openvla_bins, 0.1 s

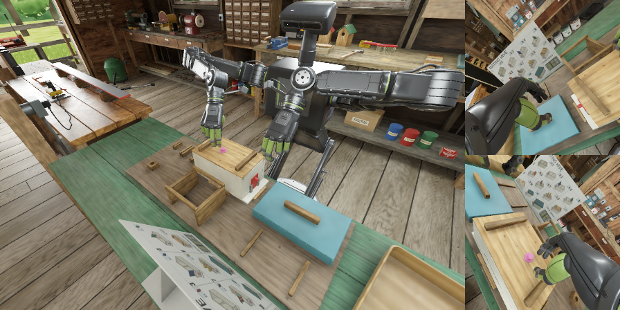R -54 -56 809, 3 78 63, -17 62 -76, 26, tips 15 26 124, 24 68 126, 6 68 125, -10 41 65, -21 39 59. L 129 -7 657, 5 77 63, 64 -51 58, 30, tips 15 -24 124, 24 -69 126, 6 -70 125, -10 -40 66, -21 -39 60. Base. Camera 646, -4 -77 -63

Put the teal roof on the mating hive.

115 113 131 128 129 127 70 128 128 128 128 128 128 128 128 128 128 128 128 128 128 128 139 145 128 128 128 128 81 128 128 128 128 128 128 128 128 128 128 128 128 128 128 128 128 128 128
